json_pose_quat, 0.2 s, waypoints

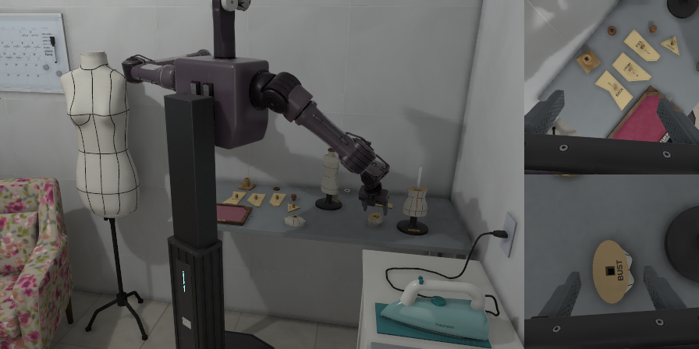R 590 -322 66, 48 8 -88, 16 -99 0, 74. L 400 332 392, 35 -15 -92, -43 -90 -1, 110. Base. Camera -967 -1040 816, 71 61 -34, 65 -76 0
{"right": {"position": [0.590, -0.322, 0.066], "rotation": [0.022, -0.965, -0.079, -0.249], "gripper": 0.074}, "left": {"position": [0.400, 0.332, 0.392], "rotation": [0.036, 0.957, -0.217, 0.191], "gripper": 0.110}, "base": [0.000, 0.000, 0.000]}

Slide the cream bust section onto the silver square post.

{"right": {"position": [0.599, -0.321, 0.054], "rotation": [0.020, -0.964, -0.079, -0.252], "gripper": 0.070}, "left": {"position": [0.401, 0.332, 0.392]}}
